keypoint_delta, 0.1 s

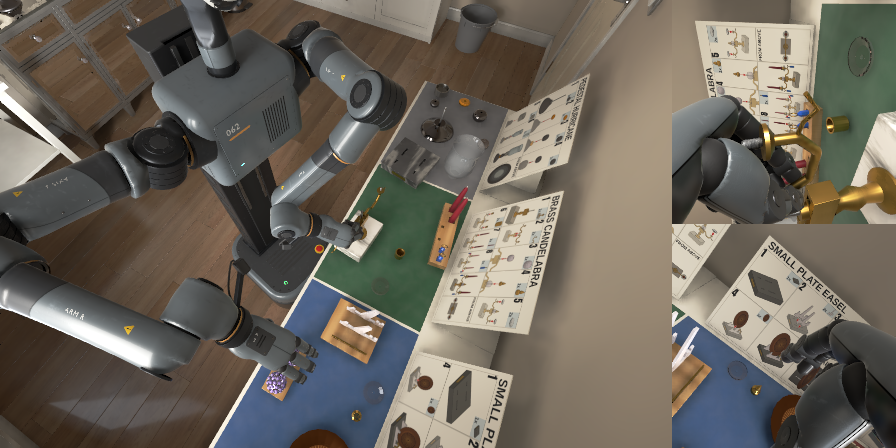R -102 663 71, 0 100 0, 89 0 -45, 96, tips 17 -13 122, 29 106 123, 6 107 125, -18 107 121. L 44 832 406, 48 63 61, -80 3 60, 3, tips 17 -34 124, 24 -53 125, 6 -54 124, -14 -43 56. Base. Camera 996, 0 89 45, 100 0 0

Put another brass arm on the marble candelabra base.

R500500500t500500500i500500500m500500500r500500500 L502500499500502497493503503t503483494i499513495m500504498r500501501 B500500500
